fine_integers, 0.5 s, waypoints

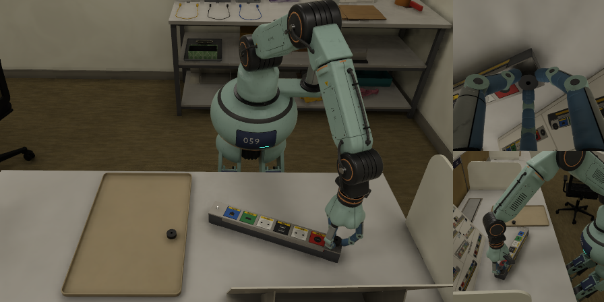R 523 177 62, 0 -1 -100, 97 23 0, 22, tips 0 -19 146, 16 9 146, -16 9 146. Base. Camera 1164 -128 855, -79 2 -62, 1 100 2
52261,17705,6170,19468,24575,-45,2173,0,-1932,14566,1633,912,14624,-1609,924,14601,0,0,0

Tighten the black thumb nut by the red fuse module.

52268,17704,6270,29219,11489,35,709,0,-848,14072,73,6,13747,-185,76,13806,-12,-13,1
